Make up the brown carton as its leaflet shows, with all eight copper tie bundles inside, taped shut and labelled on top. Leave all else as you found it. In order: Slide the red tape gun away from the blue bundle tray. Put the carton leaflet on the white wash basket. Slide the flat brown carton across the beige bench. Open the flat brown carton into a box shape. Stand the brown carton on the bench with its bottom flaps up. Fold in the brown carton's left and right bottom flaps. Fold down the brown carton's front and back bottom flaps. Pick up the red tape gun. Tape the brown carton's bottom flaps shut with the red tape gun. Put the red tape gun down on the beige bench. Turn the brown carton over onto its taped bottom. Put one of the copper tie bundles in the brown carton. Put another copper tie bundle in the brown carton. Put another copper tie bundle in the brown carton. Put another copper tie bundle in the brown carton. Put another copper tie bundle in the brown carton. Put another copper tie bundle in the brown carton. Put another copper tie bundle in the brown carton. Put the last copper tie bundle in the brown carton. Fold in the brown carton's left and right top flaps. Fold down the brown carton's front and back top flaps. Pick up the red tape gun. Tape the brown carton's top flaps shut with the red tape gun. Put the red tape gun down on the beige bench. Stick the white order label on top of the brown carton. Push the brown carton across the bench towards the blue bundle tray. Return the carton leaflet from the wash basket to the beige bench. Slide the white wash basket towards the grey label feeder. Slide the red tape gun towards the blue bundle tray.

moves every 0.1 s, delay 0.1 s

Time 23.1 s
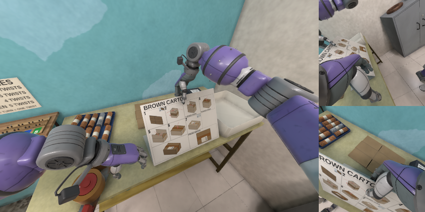C537 R528576360504585448466550580016t515532625i521563625m504562625r488561622e577539307 L475600290499600500410500457068t515495625i521412625m504412626r488411622e385554251

Rt500505500i500496500m500496500r500494500
Rt499505500i500496500m500496500r500494500
Rt499505500i500496500m500496500
Rt500505500i500495500m500495500r500500499
Rt500500499i500495500m500495500
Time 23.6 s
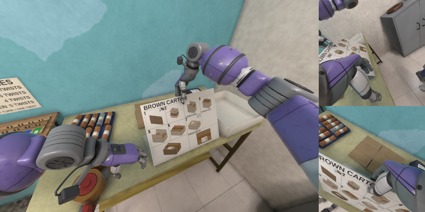C537 R528576360504585448466550580003t515538625i521557625m504556625r487554623e577539307 L475600290499600500410499457068t515495625i521412625m504412626r488411622e385554251

Rt500500499i500495500m500496500
Rt501510497i500497499m500499499r500498499
Rt503525491i499491496m500496497r500498499
Rt504535483i499485492m501492495r501496499
Rt505536482i499482491m501490495r501496498
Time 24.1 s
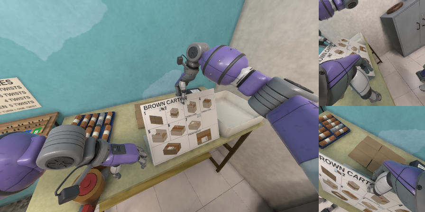C537 R528576360504585448466550580000t515540625i521553626m504554625r487554621e577539307 L475600290499600500410499457068t515495625i521412625m504412626r488411622e385554251

Rt504535482r501495498
Ri498482491
Ri502481491
R500501500500501500500
hold
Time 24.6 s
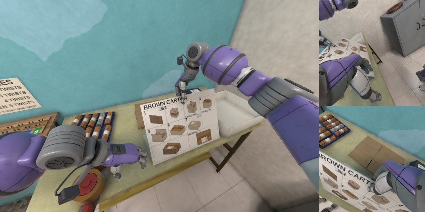C537 R528576360504585448466550580000t515542624i519553625m505554625r488554621e577539308 L475600290499600500410499457068t515495625i521412625m504412626r488411622e385554251

hold
hold
hold
hold
hold
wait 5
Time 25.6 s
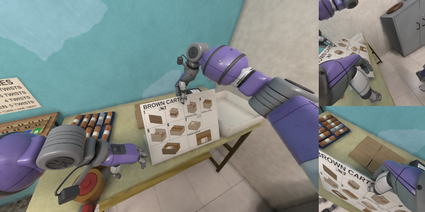C537 R528576360504585448466550580000t515541624i519553625m505553625r488553621e577539307 L475600290499600500410500457068t515495625i521412625m504412626r488411622e385554251

R500497501
R500490501
R500483501
R500478500
R500476499t504533482m500489494
R500474500
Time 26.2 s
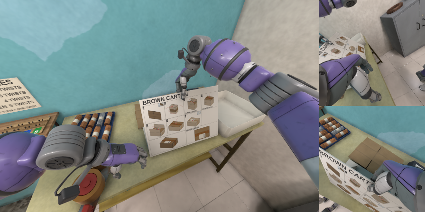C537 R528569360504586449466550580000t515542624i519554625m505553625r488552621e576536308 L475600290499600500410500457068t515495625i521412625m504412626r488411622e385554251

R500471500
R500469500
R500474500
R500486500
hold
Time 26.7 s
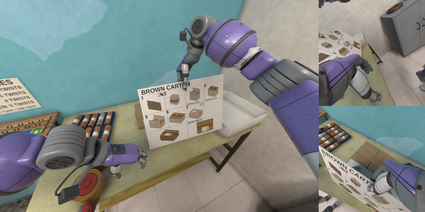C537 R528556360504586448467550580000t515542624i519554625m504553625r488552621e574529309 L475600290499600500410500457068t515495625i521412625m504412626r488411622e385554251

hold
hold
R500494499 L500496500e501503498
R500484498501500500500e497485495 L500487500501500500500e504505493
R500474498e494473491 L500479501502500500500e508502487
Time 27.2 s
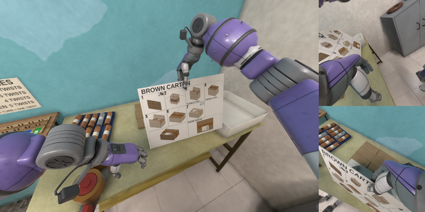C537 R528555361504586448467550580000t515542624i519554625m504553625r488552621e573529309 L475600291499600500410499457068t515495625i521412625m504412626r488411622e385554251

R500475499501500500500e490469488 L500478500e510498485
R499487500e487475490 L500486499e511501486
R499502502498500499500e489489495 L500497499498500500500e510509490
R500508502 L500504499e506512495
R500505502
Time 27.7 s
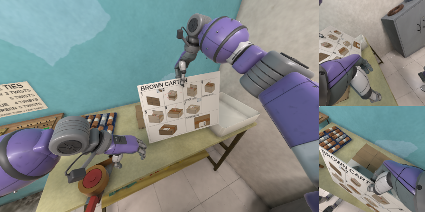C537 R526556368504586448467550580000t515542624i519554625m504553625r488552621e567526312 L474601298499600500410500457068t515495625i521412625m504412626r488411622e388564253

Rt503533483i500480490r500498499 L500499500500500500500
hold
R499499499
R489499492499507500500
R478499483498516501500t502534482i498482491
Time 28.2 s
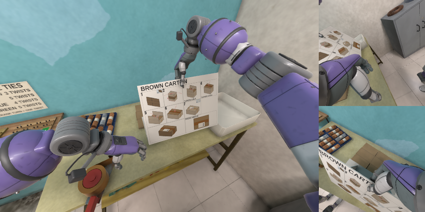C537 R526556368504586449467550580000t516541625i521554625m504553625r488552621e567526312 L474601298500600500410500457068t515495625i521412625m504412626r488411622e389566252

R481496484498522502500
R494494492497526503500
R512491504497529503500i495485493m500490495
R525490513497531502500
R533488519497532502500i497484492r501495498
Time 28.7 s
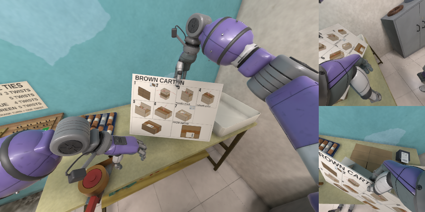C537 R521555364481583448497552585000t516541625i523553625m504554625r487554622e573528311 L474601298500600500410500457068t515495625i521412625m504412626r488411622e389566252

R536487520497532502500t503533483i501478490r501497499
R537486520497532502500i503476488m502491495
R538486520497533502500
R538487521497533503500t501533483i499479490r500498499
R536488520498532503500i499481491
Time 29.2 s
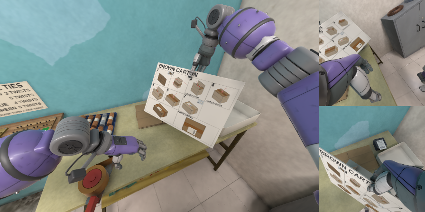C537 R540548375449579466545558568000t515541625i520554625m503553625r488552621e577523309 L474601298500600500410500457068t515495625i521412625m504412626r488411622e389566252

R525492513498522501500
R511496505499509500500
hold
hold
hold
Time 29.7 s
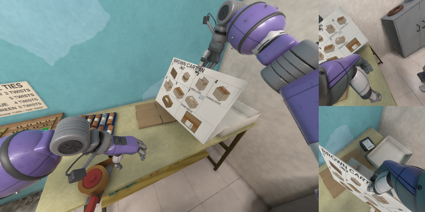C537 R548545381441578479560560553000t515541625i520554625m503553625r488551620e576520308 L474601298500600500410500457068t515495625i521412625m504412626r488411622e389566252

hold
hold
B501498499
B503494499
R500499500t500533483r501496498 B505489498
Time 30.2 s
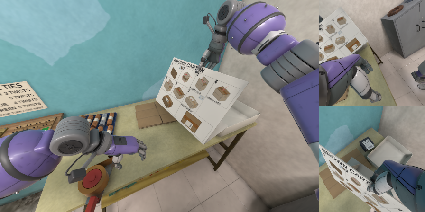C537 R548545381441578479560560554000t515541625i520554625m503553625r488551620e576520308 L474601298500600500410500457068t515495625i521412625m504412626r488411622e389566252

B506484498
B507481497
B509477496
B511475495
B512471495
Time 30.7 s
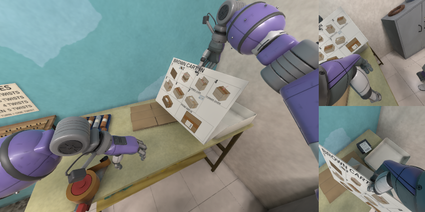C537 R548545381441578479560560554000t515541625i520554625m503553625r488551620e575520308 L474601298500600500410500457068t515495625i521412625m504412626r488411622e388566252

B513468495
B514465494
B515464494
B516463494
B517461493
